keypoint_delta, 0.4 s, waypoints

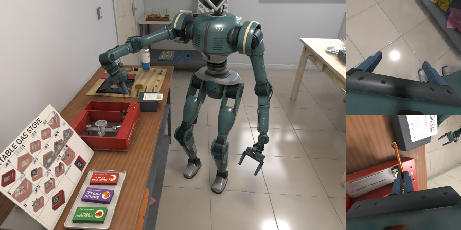R -269 664 1294, 36 93 -4, 93 -37 -8, 6. L 455 1150 1205, -41 84 -34, -61 2 79, 110. Base. Camera 1618, 0 53 85, 100 1 0

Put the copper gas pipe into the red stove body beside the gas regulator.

R500500500506497500494502501 L500500500 B540522500
